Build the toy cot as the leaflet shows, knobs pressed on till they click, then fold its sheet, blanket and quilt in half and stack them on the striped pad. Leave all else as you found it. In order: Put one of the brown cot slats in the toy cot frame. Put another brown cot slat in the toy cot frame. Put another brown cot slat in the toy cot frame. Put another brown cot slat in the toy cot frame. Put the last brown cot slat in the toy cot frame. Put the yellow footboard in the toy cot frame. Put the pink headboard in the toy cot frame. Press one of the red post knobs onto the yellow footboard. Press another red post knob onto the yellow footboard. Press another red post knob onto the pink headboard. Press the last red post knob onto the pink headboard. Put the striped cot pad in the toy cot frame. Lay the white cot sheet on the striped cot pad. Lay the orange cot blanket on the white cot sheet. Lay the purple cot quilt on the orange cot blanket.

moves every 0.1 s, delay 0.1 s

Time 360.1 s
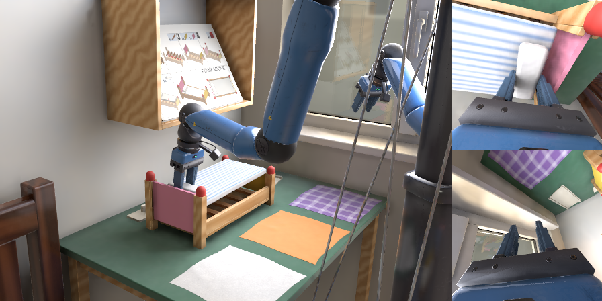C517 R616579638484582555404500472038e643576542 L472631575489599509441501419044e531574511

L499507499
L499508499
L499508499
L499507499
L500507499
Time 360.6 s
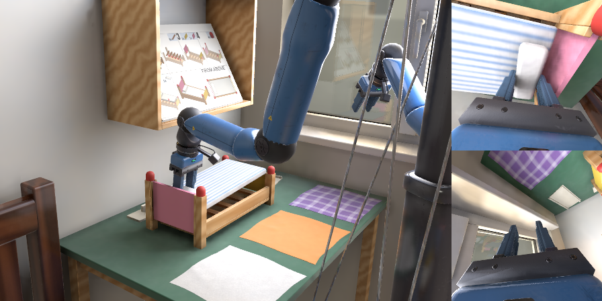C517 R616579638484582555404500472038e643576542 L472634575490599511442503419044e531574510

L500508499
L499509499
L499508499
L500498500499500500500
hold
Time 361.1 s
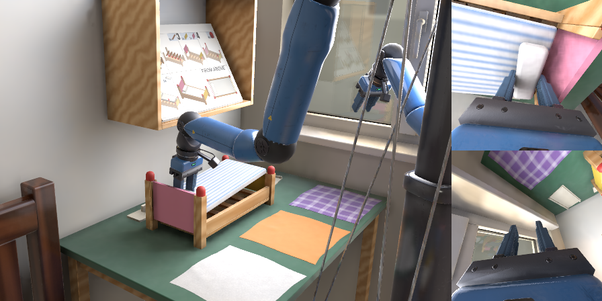C517 R616579638484582555404500472038e643576542 L471635575490599511442503419045e531574510

hold
hold
hold
hold
L500496500
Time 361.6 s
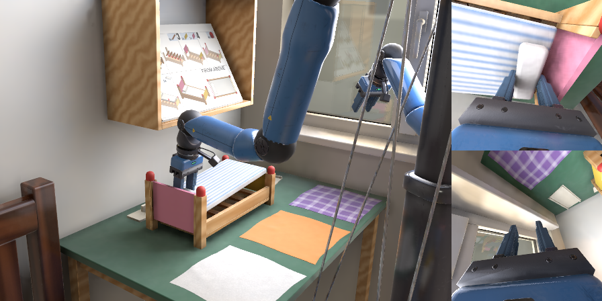C517 R616579638484582555404500472038e643576542 L472635576490599510442502419045e531574511

L500493500501500500500
L500492500
L500492499
L499492498
L498493498
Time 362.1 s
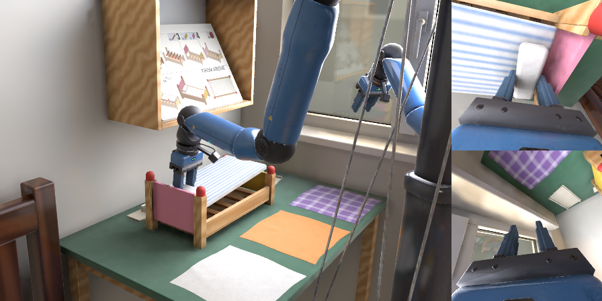C517 R616579638484582555404500472038e643576542 L471631575490599511442503419045e532574510

L498495498
L499498498
hold
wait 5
L500499500500500500500
L500500499499500500500
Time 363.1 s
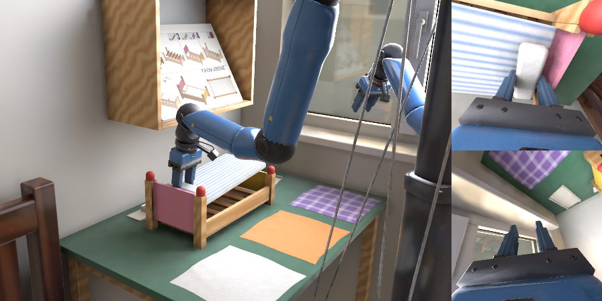C517 R616579638484582555404500472038e643576542 L471630574490599511442503419045e531574510

L499500499499500501500
L499500500499500502500
L500501500498500502500
L501502500498500501500
L500502500498500501500
